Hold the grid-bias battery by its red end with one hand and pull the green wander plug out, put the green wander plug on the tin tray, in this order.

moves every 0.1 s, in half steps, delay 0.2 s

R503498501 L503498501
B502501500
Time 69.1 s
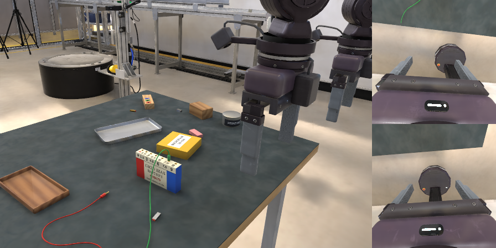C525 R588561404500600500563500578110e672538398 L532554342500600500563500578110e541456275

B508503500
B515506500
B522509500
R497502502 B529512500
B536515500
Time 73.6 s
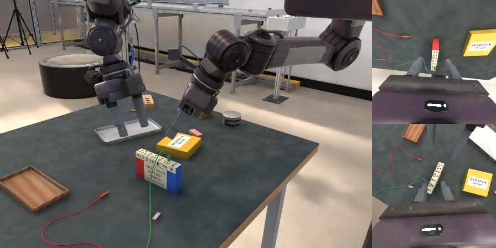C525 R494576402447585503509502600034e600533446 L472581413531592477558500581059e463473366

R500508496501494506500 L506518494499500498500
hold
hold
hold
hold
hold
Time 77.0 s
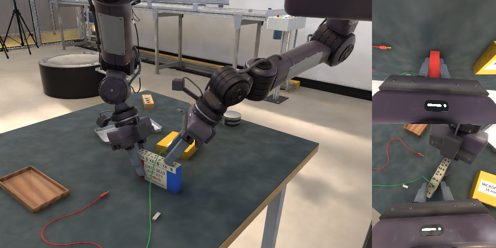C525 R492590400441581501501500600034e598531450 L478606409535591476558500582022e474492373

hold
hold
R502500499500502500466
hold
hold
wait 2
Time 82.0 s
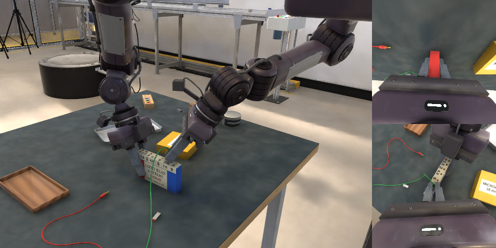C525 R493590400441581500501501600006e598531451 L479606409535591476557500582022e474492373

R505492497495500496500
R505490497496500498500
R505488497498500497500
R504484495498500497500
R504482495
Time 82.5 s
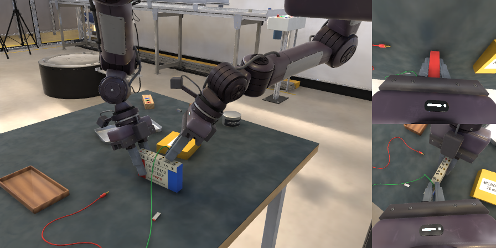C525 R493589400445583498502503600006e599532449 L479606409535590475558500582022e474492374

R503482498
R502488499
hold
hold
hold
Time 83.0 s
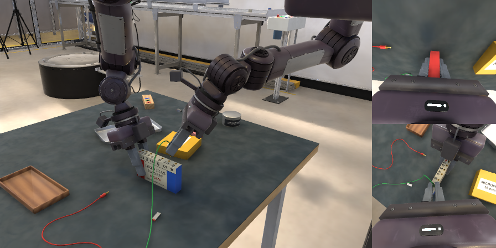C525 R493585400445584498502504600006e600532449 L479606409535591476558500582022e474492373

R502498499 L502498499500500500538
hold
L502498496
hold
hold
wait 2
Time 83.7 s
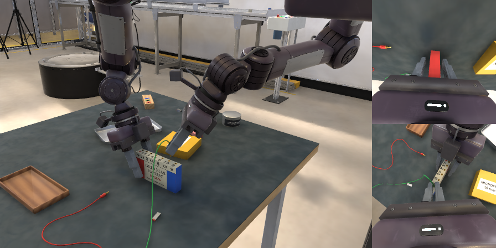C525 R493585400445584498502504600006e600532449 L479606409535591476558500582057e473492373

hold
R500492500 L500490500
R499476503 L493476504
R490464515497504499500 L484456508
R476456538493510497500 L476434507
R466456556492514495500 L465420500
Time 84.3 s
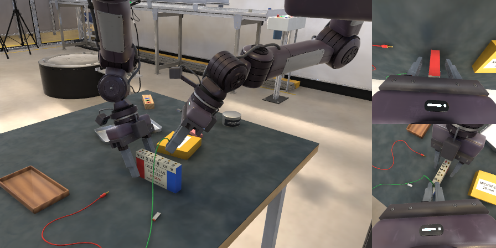C525 R493582401445584498502504600006e601532447 L477603410535591476558500582060e472489373

R458462570492516495500 L457414486
R453472580492518495500 L456416473
R453482585492520495500 L456424466
R456490585492518495500 L464440471e482458478
R457498587492518495500 L475456478e490462492
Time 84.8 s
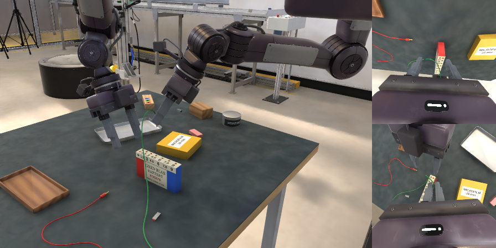C525 R483573417448586498515511598006e598536435 L467583408534591476558500582060e464477367

R459506590492518495500 L487472487
R459512590493518497500
R460518589492518498500
R462520588491520496500
R464522587492520495500 L503498498
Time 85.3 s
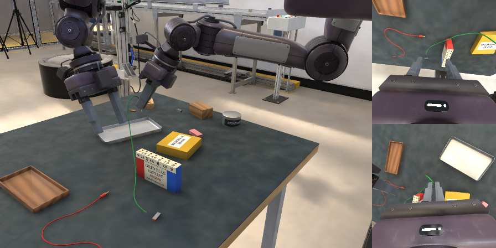C525 R469574444453588500534518592006e581534430 L460573403535591476558500582060e460468362

R464524587493518497500
R466536583493516497500
R468550575493514497500
R474562562497510499500
R484572543
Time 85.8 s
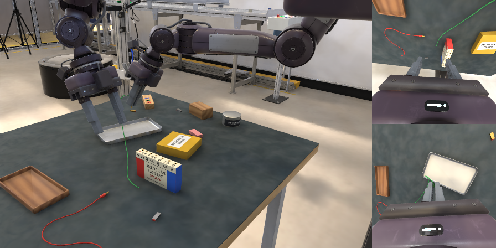C525 R459582465456590500548523584006e568528437 L460573403535591476558500582060e460468362

R494572525
R500556512
R505540504
R505528501
R504516500
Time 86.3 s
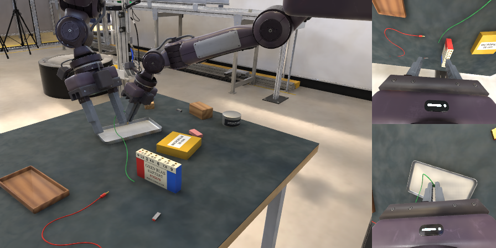C525 R454602475457590500552525582006e556518444 L460573403535591476558500582060e460468361

R504504500
hold
hold
hold
hold
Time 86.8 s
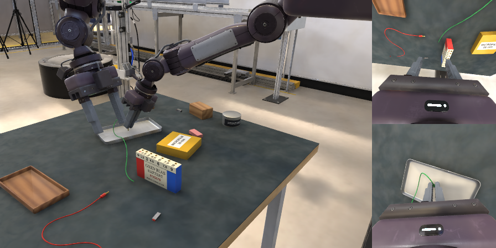C525 R454605476457590501552524582006e554516445 L460573403535591476558500582060e460468361

hold
R508494498
L504498500
R508496498
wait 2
R503496498500500500526
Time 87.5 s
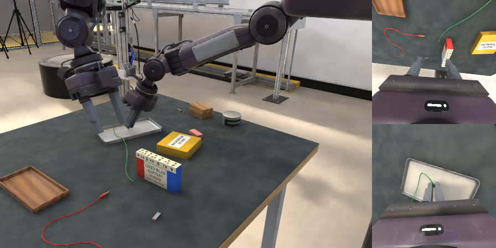C525 R455605476457590501552524582006e555517445 L461573403535591476558500582060e460468362

hold
hold
hold
hold
hold
R506494499
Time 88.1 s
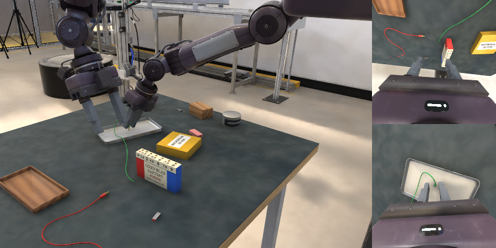C525 R455605476457590501552524582032e555517445 L461573403535591476558500582060e460468362

R511482498
R518468499
R527448498
R532428499e544528499
R528418500e532520499
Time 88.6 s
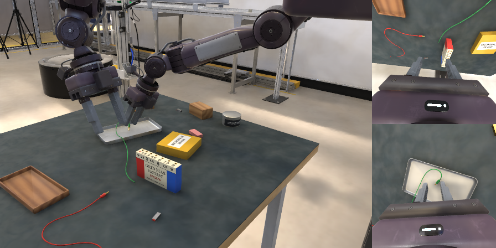C525 R457600475457590501552524582032e562523443 L460573403535591476558500582060e460468361

R521420499
R513436499
R509454499
R506476499
hold
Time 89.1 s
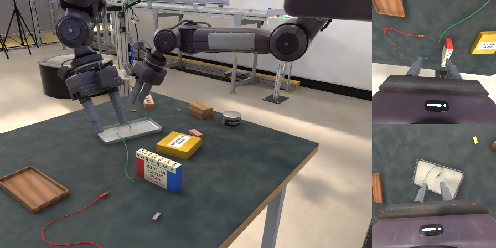C525 R463581475457590501552524582032e568527441 L461573403535591476558500582060e460468362

hold
hold
hold
R499498498
hold
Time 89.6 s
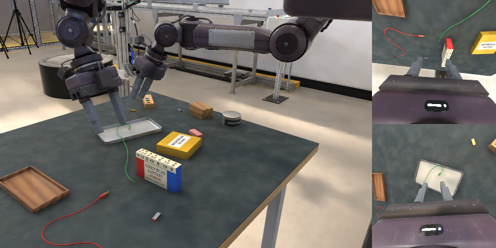C525 R463579475457590501552524582032e568527441 L461573403535591476558500582060e460468362

hold
R502500499
hold
hold
hold
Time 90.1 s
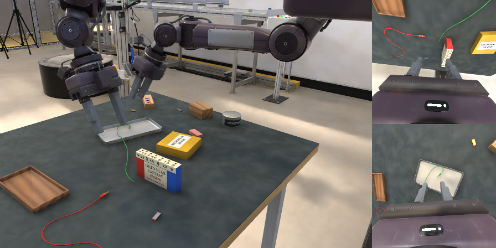C525 R462579475457590501552524582032e568527441 L461573403535591476558500582060e460468362

hold
hold
hold
hold
hold
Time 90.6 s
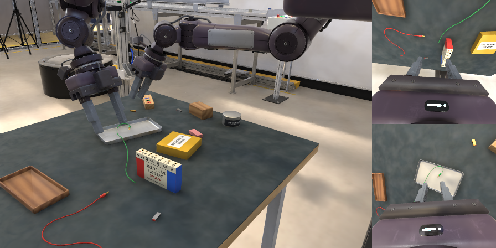C525 R462579475457590501552524582032e568527441 L461573403535591476558500582060e460468362

hold
hold
hold
hold
hold
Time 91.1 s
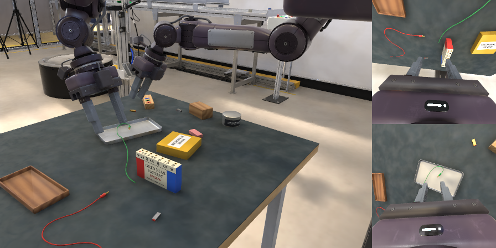C525 R462579475457590501552524582032e568527441 L461573403535591476558500582060e460468362

hold
hold
hold
hold
hold
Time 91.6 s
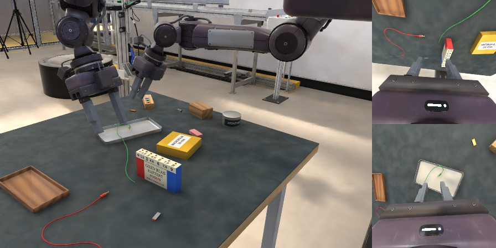C525 R462579475457590501552524582032e568527441 L461573403535591476558500582060e460468362

done
